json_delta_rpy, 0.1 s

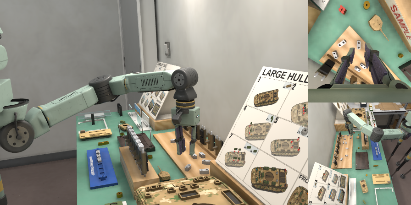R 792 -134 889, -1 0 -100, -71 70 1, 28. Base. Camera 459 -1035 1275, 24 95 -22, 96 -26 -6

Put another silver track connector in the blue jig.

{"arm": {"position": {"x": 0.2, "y": 0.0, "z": -7.6}}}
